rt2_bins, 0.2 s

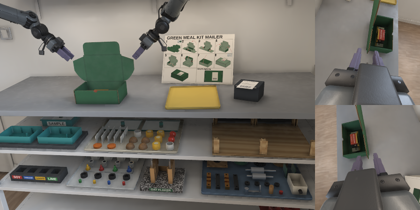R 384 -206 218, 1 71 -71, 100 -1 0, 36. L 389 179 217, -1 -71 -71, -100 1 0, 37. Base. Camera -1118 -590 534, 91 18 -36, 16 -98 -6

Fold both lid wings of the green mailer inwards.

0 127 133 123 128 128 128 169 127 124 123 128 128 128 163 128 128 128
